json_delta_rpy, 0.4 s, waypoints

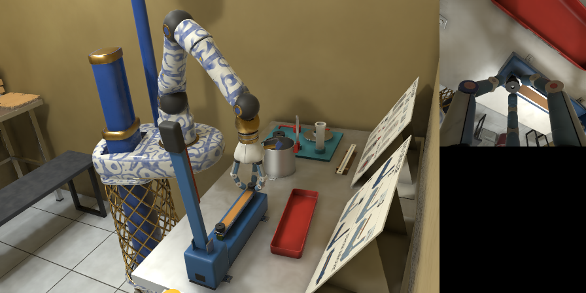R 368 -311 904, 0 0 -100, -21 -98 0, 34, tips 0 -25 146, 21 12 146, -22 13 146. Base. Camera 476 -1286 1533, -17 88 -45, 98 15 -10

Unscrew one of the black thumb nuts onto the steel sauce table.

{"arm": {"position": {"x": -0.8, "y": -0.1, "z": -0.2}, "rotation": {"roll": 0.0, "pitch": -0.1, "yaw": -52.1}, "thumb": {"thumb_x": 0.0, "thumb_y": 1.1, "thumb_z": -0.1}, "index": {"index_x": 0.1, "index_y": 0.0, "index_z": 0.0}, "middle": {"middle_x": 1.4, "middle_y": -1.6, "middle_z": 0.0}}, "base": {"forward": 0.6, "left": -0.1, "turn_left": 0.0}}
